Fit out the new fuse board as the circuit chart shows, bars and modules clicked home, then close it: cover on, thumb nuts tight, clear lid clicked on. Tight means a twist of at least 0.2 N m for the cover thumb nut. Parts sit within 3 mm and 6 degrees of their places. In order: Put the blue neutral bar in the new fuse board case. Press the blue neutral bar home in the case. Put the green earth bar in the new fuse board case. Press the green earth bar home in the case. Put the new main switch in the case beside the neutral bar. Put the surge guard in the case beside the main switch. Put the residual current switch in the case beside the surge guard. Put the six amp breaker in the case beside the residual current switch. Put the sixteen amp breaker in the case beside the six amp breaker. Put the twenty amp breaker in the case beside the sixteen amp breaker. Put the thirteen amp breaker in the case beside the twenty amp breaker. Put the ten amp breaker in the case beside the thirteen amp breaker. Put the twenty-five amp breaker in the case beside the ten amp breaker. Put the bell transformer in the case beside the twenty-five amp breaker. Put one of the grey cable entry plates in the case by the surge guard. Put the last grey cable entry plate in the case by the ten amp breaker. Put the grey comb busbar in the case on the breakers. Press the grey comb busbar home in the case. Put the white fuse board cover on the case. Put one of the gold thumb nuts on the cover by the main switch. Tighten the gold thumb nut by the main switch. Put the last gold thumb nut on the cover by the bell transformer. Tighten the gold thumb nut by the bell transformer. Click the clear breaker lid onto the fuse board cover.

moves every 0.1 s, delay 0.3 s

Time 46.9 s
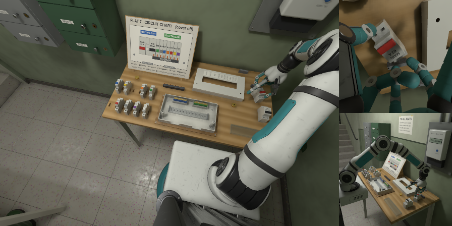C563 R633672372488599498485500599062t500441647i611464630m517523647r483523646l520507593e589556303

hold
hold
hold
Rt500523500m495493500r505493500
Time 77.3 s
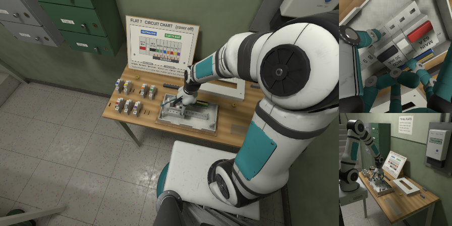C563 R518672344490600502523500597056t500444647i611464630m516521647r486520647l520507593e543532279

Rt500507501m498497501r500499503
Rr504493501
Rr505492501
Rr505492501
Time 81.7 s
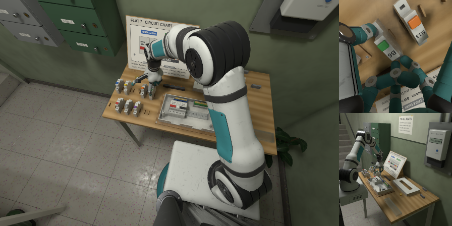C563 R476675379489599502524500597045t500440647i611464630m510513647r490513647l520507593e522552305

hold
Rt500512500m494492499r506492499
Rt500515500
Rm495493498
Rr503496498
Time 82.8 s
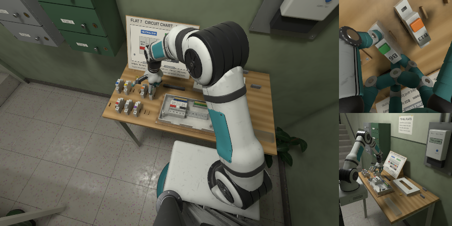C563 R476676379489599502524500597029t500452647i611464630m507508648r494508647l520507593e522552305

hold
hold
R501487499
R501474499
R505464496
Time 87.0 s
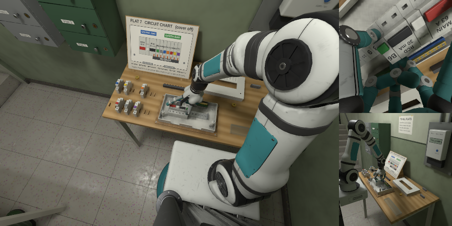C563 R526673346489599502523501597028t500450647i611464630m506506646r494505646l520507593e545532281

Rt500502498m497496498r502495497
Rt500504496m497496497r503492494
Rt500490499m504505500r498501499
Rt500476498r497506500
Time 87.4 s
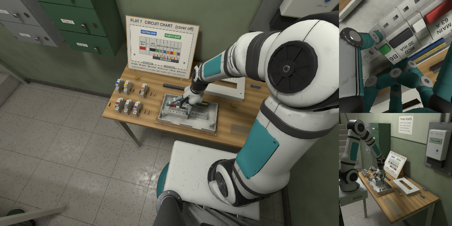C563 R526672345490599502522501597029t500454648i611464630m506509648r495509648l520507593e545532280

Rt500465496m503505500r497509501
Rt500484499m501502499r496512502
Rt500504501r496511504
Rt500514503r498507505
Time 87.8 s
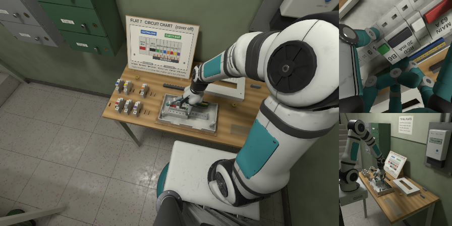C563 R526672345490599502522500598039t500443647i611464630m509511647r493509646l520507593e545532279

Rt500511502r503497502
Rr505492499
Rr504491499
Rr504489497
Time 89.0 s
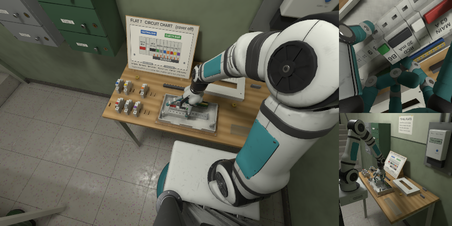C563 R526672345490599502522500598046t500437648i611464630m510513647r491510648l520507593e545532279

R460484503t500503499r502498499
R452494504500501501500t500502499r502498499
R448500504t500501500
R448501504
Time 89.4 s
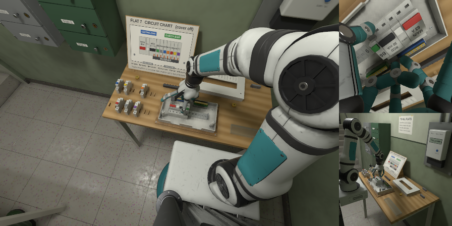C563 R517661346490599503522500598048t500439647i611464630m510513647r489515648l520507593e545530273

R448500504
R448500504
R448500504
R448500504
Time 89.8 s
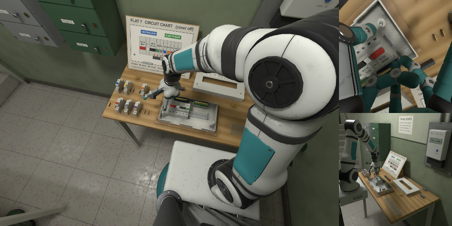C563 R494661348490599502523500597045t500440647i611464630m510513647r491513647l520507593e538532277

R448500504500501501500
R448500504
R448501504
R450502504
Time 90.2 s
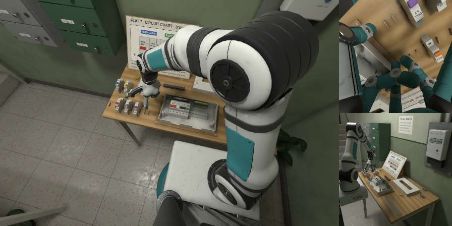C563 R471661351490599502523500597045t500440647i611464630m510513647r491513647l520507593e528536283

R459506503
R471510502
R485512501
R495511500
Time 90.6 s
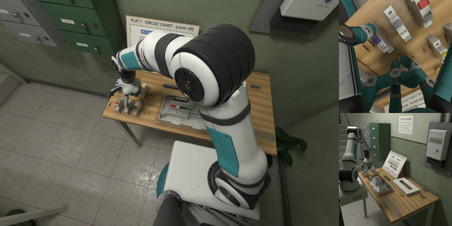C563 R449662353490599502524500597045t500440647i611464630m510513647r491513647l520507593e516544289

R500506499
hold
hold
R502504500
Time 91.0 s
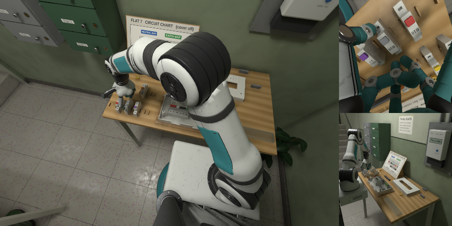C563 R442668354489599502524500597045t500440647i611464630m510513647r491513647l520507593e510549292

R502509501
R501513501
R501513500
R501511499
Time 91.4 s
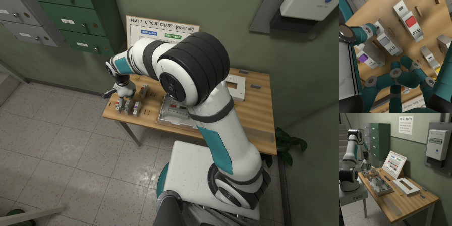C563 R443669354489599502524500597045t500440647i611464630m510513647r491513647l520507593e510549292

R501507497
R500503497
hold
hold
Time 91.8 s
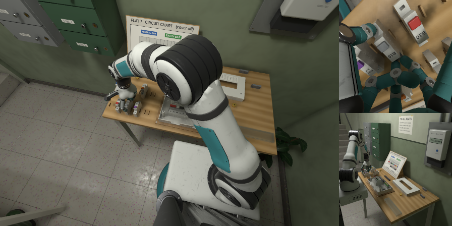C563 R443675354489599502524500597045t500440647i611464630m510513647r491513647l520507593e508552294

hold
Rt500515500m494492499r506492499
hold
hold
Rt500506500r503496498
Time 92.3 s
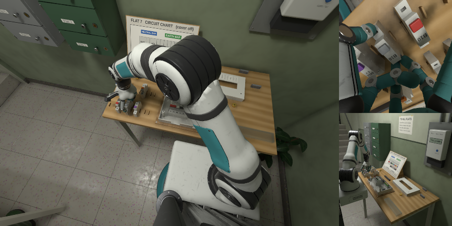C563 R442676354489599502524500597045t500441647i611464630m510513647r491513647l520507593e507552294

R501499499t500509499m494493496r505494496
Rt500513497m491490493r507491493
Rt500516496m489488491r510488491
Rt500518494m488486488r512486488
Rt500521493m487485488r513485488
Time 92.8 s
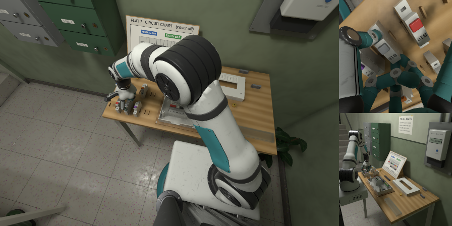C563 R442675354489599502524500597030t500451648i611464630m507508648r494508648l520507593e508552294

Rt500523492
hold
hold
R501488499
R501476499
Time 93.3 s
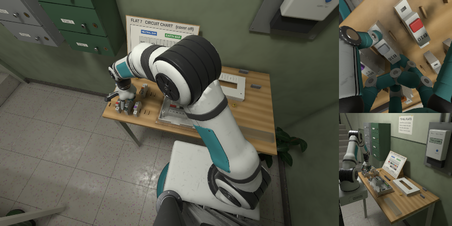C563 R443675354489599502524500597028t500452647i611464630m505508647r494508647l520507593e508552294

R502464499
R505459499
R516459497
R530465496
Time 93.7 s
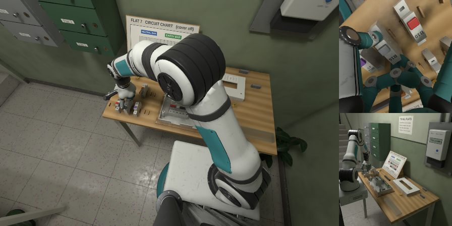C563 R443671354489599502524500597029t500453646i611464630m505509648r494509648l520507593e509550293

R542476495
R548487494
R550493494
R550494494
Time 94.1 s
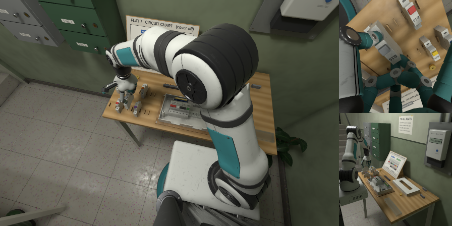C563 R450654353489599503524500597029t500453646i611464630m505509648r494509648l520507593e518541286

R551494494
R551493494
R551493494
R551494493
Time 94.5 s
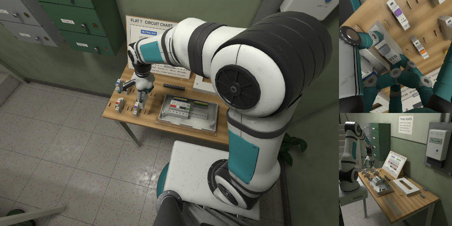C563 R471650351488599503524500597029t500453646i611464630m505509648r494509648l520507593e530534279

R551494493
R551494494
R551494494
R551494494
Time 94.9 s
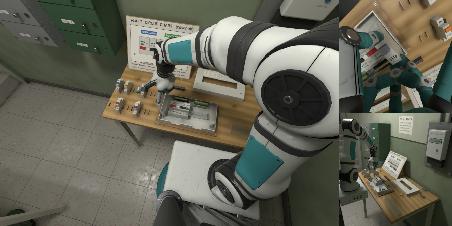C563 R493648348488599503524500597029t500453646i611464630m505509648r494509648l520507593e540530271

R551495494
R550500494
R540517495
R528532497
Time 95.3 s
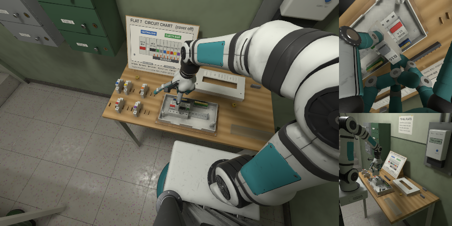C563 R515646345488599503524500597029t500453646i611464630m505509648r494509648l520507593e547527262

R514536499
R505531500
R501522500
R501514499
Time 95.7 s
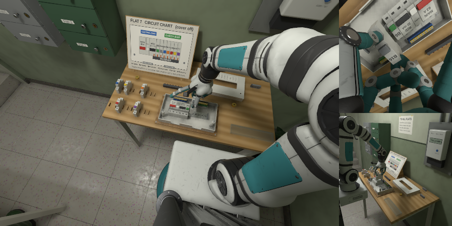C563 R532653343488599502524500597029t500453646i611464630m505509648r494509648l520507593e549527263

R501506498
hold
hold
hold
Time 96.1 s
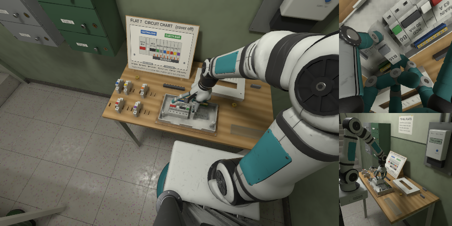C563 R533664343489599502524501597029t500453646i611464630m505509648r494509648l520507593e548529270

R497504499502499500500
R494509499504499500500
R495511499
R497510499
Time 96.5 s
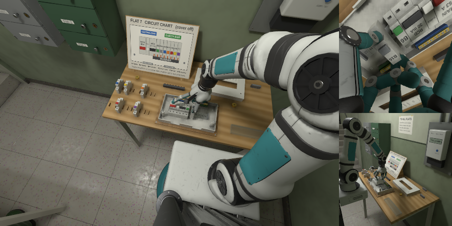C563 R533664343489599503524500597029t500453646i611464630m505509648r494509648l520507593e548529271

R498510500
R499509500
R500508500
R501509499
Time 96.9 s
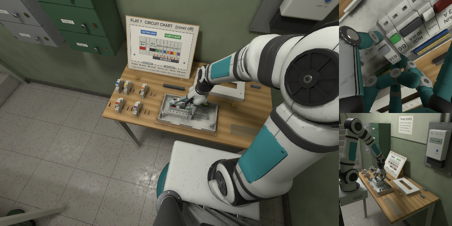C563 R530669343489599506523497597029t500453646i611464630m505509648r494509648l520507593e547530273

R501512499t500503501m497493496r505494496
R501513499t500504501m495490493r507490493
R501512499t500507502m494489492r508488492
R500510498t500512501m492489491r510488491
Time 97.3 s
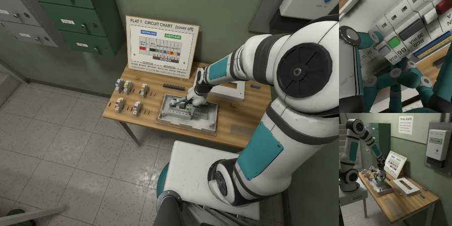C563 R530672344489599506523497597029t500454646i611464630m505509648r494509647l520507593e547531277

R500505497t500516500m490488490r512487490
R500500497t500520498m488487489
R500499498
Rt500505497m497497499r503497498
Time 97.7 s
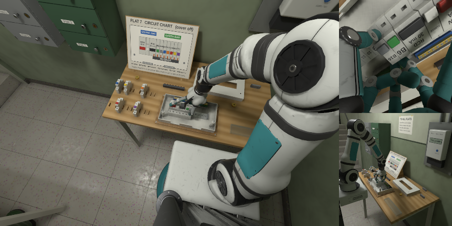C563 R530673345488599504523499597028t500451648i611464630m506506646r494506646l520507593e546531279

Rt500507494m495494497r505495496
R501500499502500500500t500506493m493492495r507492494
Rt500511492m496494496r509490492
Rt500515493m497497498r505495496
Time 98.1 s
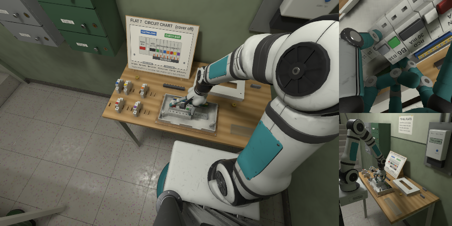C563 R530672344489599505523498597030t500451648i611464630m506508648r494508648l520507593e547531277

Rt500503496m505508501r496507500
Rt500497499m505508501r496509501
Rt500490501m505508501r495508501
Rt500484504m502503499r495507500
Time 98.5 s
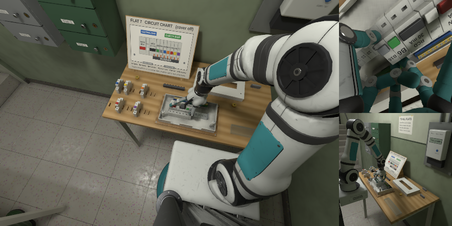C563 R530672344489599506523496597029t500451643i611464630m506508648r494508647l520507593e547531277

Rt500491504m500500499r499501500
Rt500499502m499498499r501498500
Rr502497500
Rr501497499
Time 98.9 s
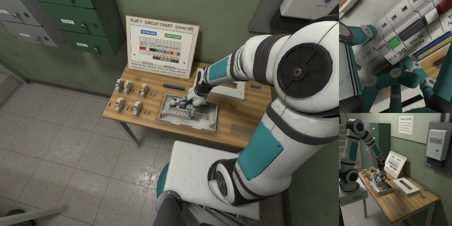C563 R530672344489599506523497597050t500440645i611464630m511515648r489516647l520507593e547531277

hold
hold
R500489499
R497478500
R487474505t500500501
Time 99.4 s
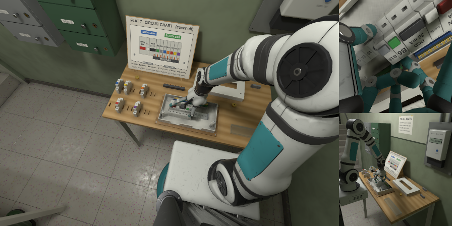C563 R530672344489599506523497597045t500441646i611464630m510513647r490513647l520507593e547531277

R475476510
R464486516
R457495519499500500500
R454500520
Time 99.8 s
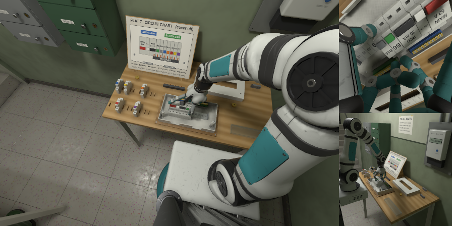C563 R527665345489599506523496597045t500441646i611464630m510513647r490513646l520507593e547529272

R454501519
R454501519500500501500
R454500519
R455500520500500501500
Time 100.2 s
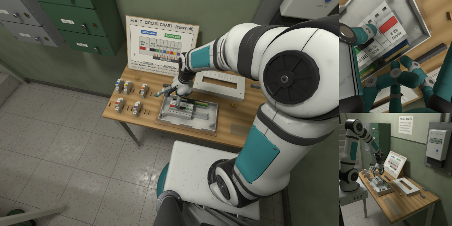C563 R510661353490599505523497597045t500441647i611464630m510513647r490513646l520507593e541532278

R455501520
R454501519500500501500
R454500519
R454500519500500501500
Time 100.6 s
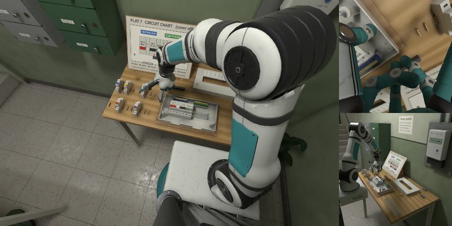C563 R489662362490599504523498597045t500441647i611464630m510513647r490513646l520507593e532537288

R455500519
R455500519
R454500519
R454501519500500501500
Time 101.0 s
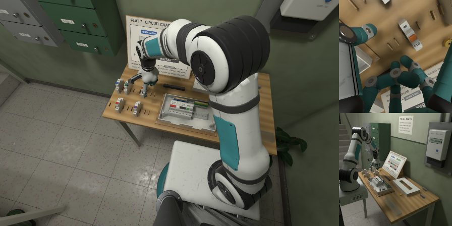C563 R469663372490599504523499597045t500441647i611464630m510513647r490513646l520507593e522546296

R455501519
R456500518
R458500518
R464502515500500500500
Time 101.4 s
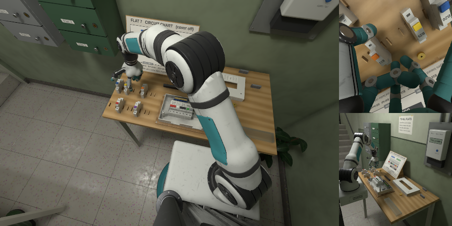C563 R448663381489599503523499597045t500441647i611464630m510513647r490513646l520507593e511558304

R471504512
R481506508
R491508503
R498505500
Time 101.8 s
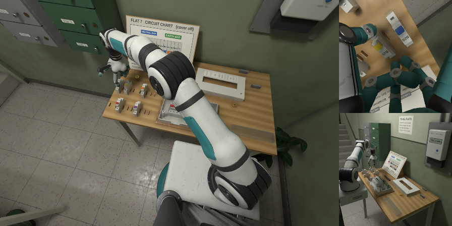C563 R430665389490599502523500597045t500441647i611464630m510513647r490513646l520507593e500576311

hold
R501499499500500501500
hold
hold
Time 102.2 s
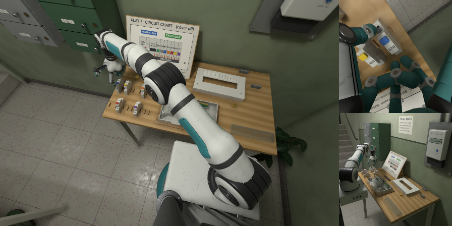C563 R425668391490599503523500597045t500441647i611464630m510513647r490513646l520507593e497586313

R501502499
R502507500
R502511500
R501513499
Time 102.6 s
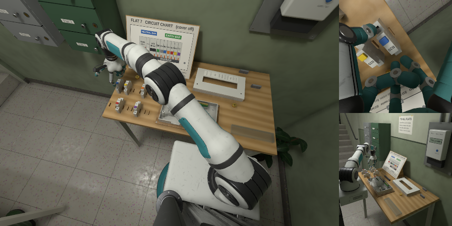C563 R424668392489599502523500597045t500441647i611464630m510513647r490513646l520507593e497586314

R501512498
R501508497
R501503497
hold
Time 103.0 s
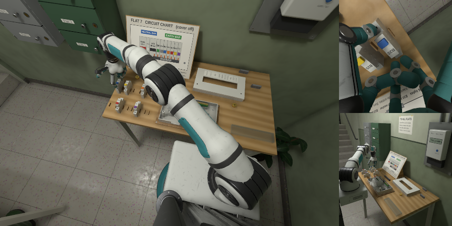C563 R425673392489599502523500597045t500441647i611464630m510513647r490513646l520507593e497588314

hold
hold
hold
R501498498
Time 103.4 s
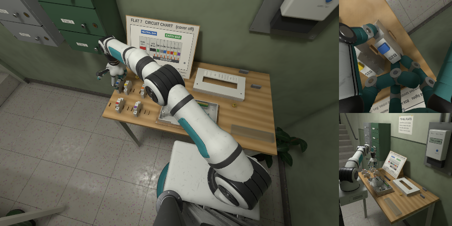C563 R425675392489599502523500597045t500441647i611464630m510513647r490513646l520507593e496589314

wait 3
Rt500514499m494492498r506492499
hold
hold
Rt500506500m497496499
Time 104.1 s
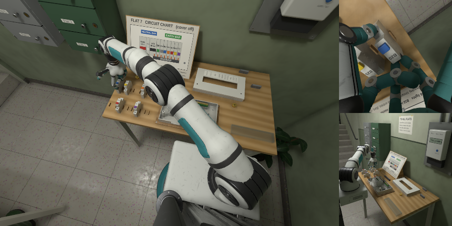C563 R425675391489599502523500597045t500442647i611464630m510513647r490513646l520507593e496589314

Rt500510499m495494497r506493496
Rt500514499m492491495r509490494
Rt500517497m490489493r510488492
Rt500520496m489488492r512487491
Rt500522494m487486489r513485488
Rt500524492m487486488
hold
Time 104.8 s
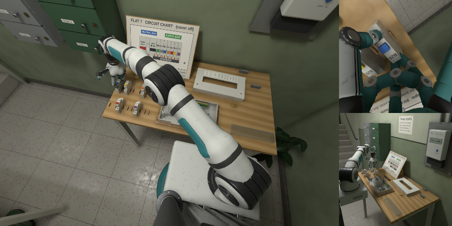C563 R424675392489599502523500597028t500453648i611464630m506508648r494508648l520507593e496588314

hold
R501487499
R501474499
R502461498
R505455496
R517456491
R531464486
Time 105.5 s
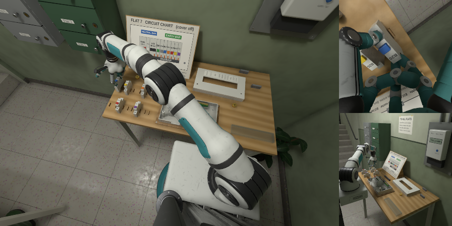C563 R425668391489599502523500597029t500453647i611464630m506508648r494508648l520507593e497586314

R542476482
R548488479
R550494478
R550495477
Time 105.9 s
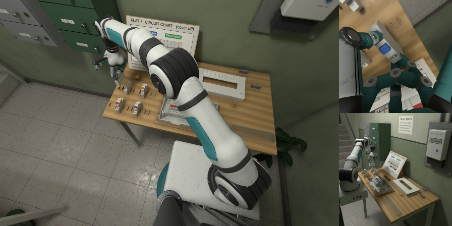C563 R434652387489599503523500597029t500453647i611464630m506508648r494508648l520507593e503570309

R551495477
R551494477
R551494478
R551494478
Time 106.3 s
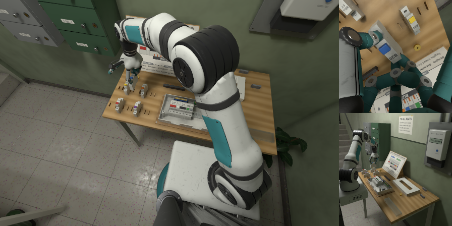C563 R455649378488599503523500597029t500453647i611464630m506509648r494508648l520507593e516551300

R551495478
R551495477
R551494477
R550494478
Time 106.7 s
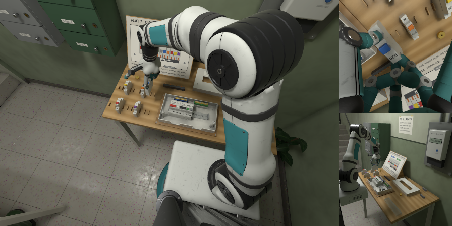C563 R477648368488599503523500597029t500453647i611464630m506509648r494508648l520507593e528539289

R550495478
R551495478
R551494478
R551494478
